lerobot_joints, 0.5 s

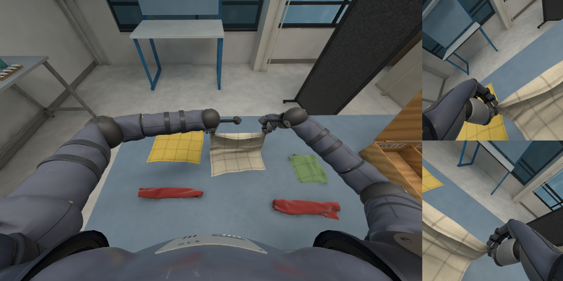R joints 33 47 -39 102 36 -70 36, 571 -273 168, -2 0 -100, 100 3 -2, 0, tips 15 42 123, 22 55 125, 4 55 124, -13 51 122, -28 53 109. L joints 70 16 -91 92 35 -79 84, 563 -7 169, -2 0 -100, -100 -3 2, 0, tips 16 -42 123, 20 -56 125, 4 -55 124, -12 -51 122, -28 -52 109. Torso joints 834. Base. Head 0 54. Camera 123 0 715, 58 0 -81, 0 -100 0
{"right_j1.pos": 33.2, "right_j2.pos": 46.9, "right_j3.pos": -39.1, "right_j4.pos": 102.4, "right_j5.pos": 35.8, "right_j6.pos": -69.7, "right_j7.pos": 36.0, "right_grip.pos": 0, "right_thumb_x.pos": 15.3, "right_thumb_y.pos": 41.9, "right_thumb_z.pos": 122.5, "right_index_x.pos": 21.6, "right_index_y.pos": 55.2, "right_index_z.pos": 125.0, "right_middle_x.pos": 4.3, "right_middle_y.pos": 54.6, "right_middle_z.pos": 124.2, "right_ring_x.pos": -12.6, "right_ring_y.pos": 51.3, "right_ring_z.pos": 122.0, "right_little_x.pos": -27.7, "right_little_y.pos": 52.7, "right_little_z.pos": 109.4, "left_j1.pos": 70.2, "left_j2.pos": 16.5, "left_j3.pos": -91.0, "left_j4.pos": 91.9, "left_j5.pos": 35.1, "left_j6.pos": -78.6, "left_j7.pos": 83.6, "left_grip.pos": 0, "left_thumb_x.pos": 16.2, "left_thumb_y.pos": -42.0, "left_thumb_z.pos": 122.8, "left_index_x.pos": 20.3, "left_index_y.pos": -56.0, "left_index_z.pos": 125.3, "left_middle_x.pos": 3.8, "left_middle_y.pos": -55.4, "left_middle_z.pos": 124.4, "left_ring_x.pos": -12.4, "left_ring_y.pos": -51.0, "left_ring_z.pos": 121.7, "left_little_x.pos": -27.5, "left_little_y.pos": -52.4, "left_little_z.pos": 109.4, "t1.pos": 834.0, "forward.pos": 0.0, "left.pos": 0.0, "turn_left.pos": 0.0, "pan.pos": 0.0, "tilt.pos": 54.3}

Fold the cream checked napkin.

{"right_j1.pos": 33.7, "right_j2.pos": 44.8, "right_j3.pos": -40.1, "right_j4.pos": 98.4, "right_j5.pos": 33.6, "right_j6.pos": -66.7, "right_j7.pos": 35.7, "right_grip.pos": 0, "right_thumb_x.pos": 16.3, "right_thumb_y.pos": 49.3, "right_thumb_z.pos": 119.8, "right_index_x.pos": 20.7, "right_index_y.pos": 49.7, "right_index_z.pos": 123.0, "right_middle_x.pos": 4.6, "right_middle_y.pos": 53.5, "right_middle_z.pos": 123.8, "right_ring_x.pos": -12.6, "right_ring_y.pos": 51.3, "right_ring_z.pos": 122.0, "right_little_x.pos": -27.7, "right_little_y.pos": 53.3, "right_little_z.pos": 109.4, "left_j1.pos": 69.1, "left_j2.pos": 15.5, "left_j3.pos": -91.5, "left_j4.pos": 87.9, "left_j5.pos": 33.1, "left_j6.pos": -75.4, "left_j7.pos": 82.8, "left_grip.pos": 0, "left_thumb_x.pos": 16.3, "left_thumb_y.pos": -49.3, "left_thumb_z.pos": 120.3, "left_index_x.pos": 20.6, "left_index_y.pos": -49.0, "left_index_z.pos": 123.3, "left_middle_x.pos": 3.9, "left_middle_y.pos": -53.7, "left_middle_z.pos": 123.7, "left_ring_x.pos": -12.4, "left_ring_y.pos": -51.4, "left_ring_z.pos": 121.7, "left_little_x.pos": -27.5, "left_little_y.pos": -52.4, "left_little_z.pos": 109.4, "t1.pos": 833.7, "forward.pos": 0.1, "left.pos": 0.0, "turn_left.pos": 0.0, "pan.pos": -0.1, "tilt.pos": 54.3}
